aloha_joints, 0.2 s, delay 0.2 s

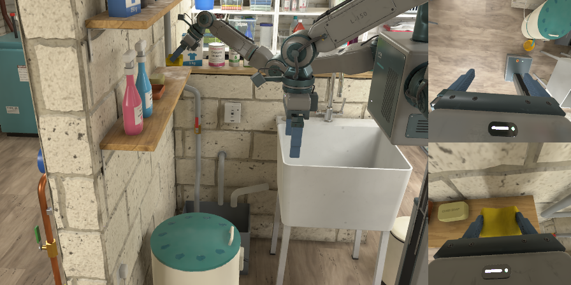R joints 70 26 49 24 -80 -18, 869 -528 1297, 67 1 -74, 2 -100 0, 73. L joints -11 146 120 139 -55 19, 451 378 1330, 0 0 -100, 0 -100 0, 110. Torso joints 900. Camera 564 1270 1732, 7 -90 -42, -100 -8 1
[-0.188, 2.555, 2.087, 2.418, -0.966, 0.339, 1.00, 1.218, 0.455, 0.850, 0.420, -1.395, -0.317, 0.66, 0.900]

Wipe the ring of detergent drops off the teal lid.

[-0.187, 2.553, 2.088, 2.417, -0.967, 0.340, 1.00, 0.976, 0.500, 1.342, 0.498, -1.609, -0.125, 0.65, 0.900]
